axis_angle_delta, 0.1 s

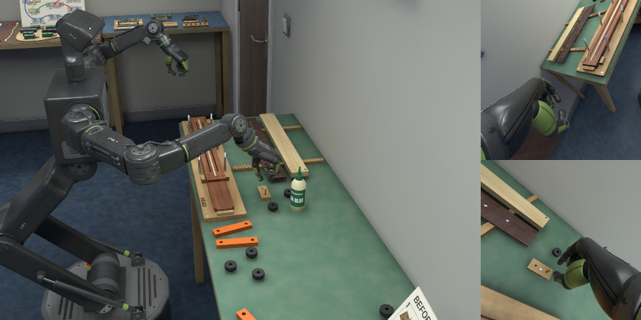R 588 -325 80, 0 0 -100, 100 3 0, 6, tips 15 31 124, 16 62 125, 7 43 74, -10 40 66, -21 39 60. L 371 437 152, 0 0 -100, -84 55 0, 7, tips 17 -31 106, 18 -62 108, 6 -44 74, -10 -40 66, -22 -39 60. Base. Camera 271 -1687 916, 15 86 -48, 99 -17 0

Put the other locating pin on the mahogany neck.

right position: 0.1 -0.1 -1.9; rotation: -0.63 -0.66 -0.40 0.3; thumb: 0.0 0.0 0.0; index: 0.0 0.0 0.0; middle: 0.0 0.0 0.0; ring: 0.0 0.0 0.0; little: 0.0 0.0 0.0
left position: 0.0 0.0 0.0; gripper: 0.7; thumb: 0.0 0.0 0.0; index: 0.1 0.0 0.0; middle: 0.0 0.0 0.0; ring: 0.0 0.0 0.0; little: 0.0 0.0 -0.1
base: 0.0 0.0 0.0
